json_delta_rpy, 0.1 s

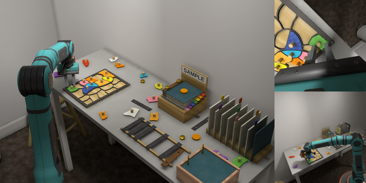R 522 464 48, 0 0 -100, -78 62 0, 26. Base. Camera -379 -1063 1212, 55 60 -58, 72 -70 -4

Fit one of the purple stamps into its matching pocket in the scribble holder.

{"arm": {"position": {"x": 3.7, "y": 20.9, "z": 3.2}, "rotation": {"roll": 0.0, "pitch": 0.0, "yaw": -6.9}}}
